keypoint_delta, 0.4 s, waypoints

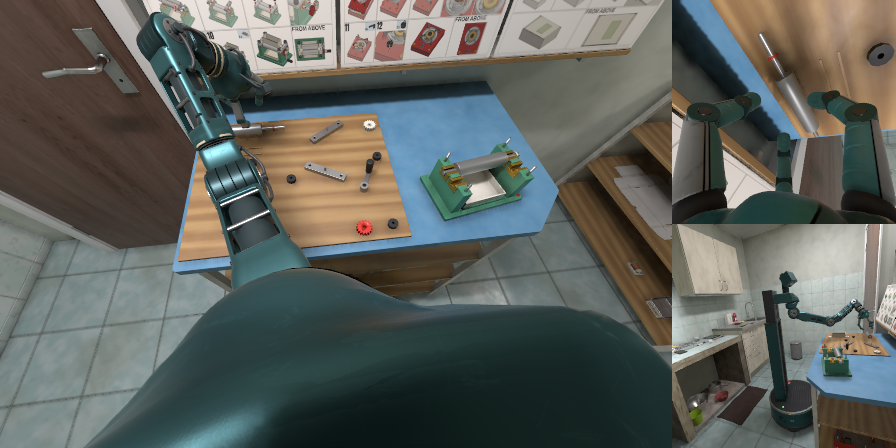R -239 429 577, -5 95 32, -79 16 -59, 63, tips 0 -39 153, 35 20 153, -35 20 152. Base. Camera 534, 0 88 47, 100 0 0

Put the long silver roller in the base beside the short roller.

R462508511501504490505501498t500500500i500500500m500500500 B500500500
